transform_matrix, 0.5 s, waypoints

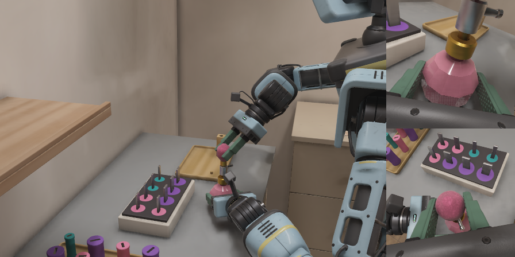R 433 118 171, 52 50 -69, 70 -72 0, 38. L 430 118 36, 58 -76 -27, -79 -61 0, 75. Base. Camera 83 1128 660, 37 -85 -37, -92 -40 0
right matrix: 0.498 0.697 0.517 0.433 0.482 -0.717 0.503 0.118 0.721 -0.001 -0.693 0.171; gripper: 0.038
left matrix: 0.170 -0.794 0.584 0.430 -0.215 -0.608 -0.764 0.118 0.962 0.004 -0.274 0.036; gripper: 0.075
base: 0.000 0.000 0.000

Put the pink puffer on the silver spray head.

right matrix: 0.512 0.697 0.503 0.434 0.488 -0.717 0.498 0.119 0.707 -0.010 -0.707 0.157; gripper: 0.034
left matrix: 0.170 -0.794 0.584 0.430 -0.214 -0.608 -0.764 0.118 0.962 0.005 -0.273 0.036; gripper: 0.065
